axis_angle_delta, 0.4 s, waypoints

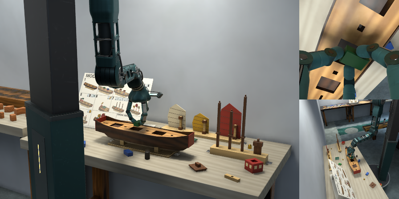R 369 220 867, 0 0 -100, -93 -36 0, 25, tips 0 -19 151, 19 11 152, -19 11 152. Base. Camera -576 -1184 1377, 56 79 -24, 81 -58 0

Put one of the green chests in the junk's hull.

position: 0.1 1.3 -0.6; rotation: 0.14 0.11 0.98 2.1; gripper: 1.0; thumb: 0.0 0.0 0.0; index: -0.5 -0.3 -0.2; middle: 0.5 -0.3 -0.2
base: 0.0 0.0 0.0
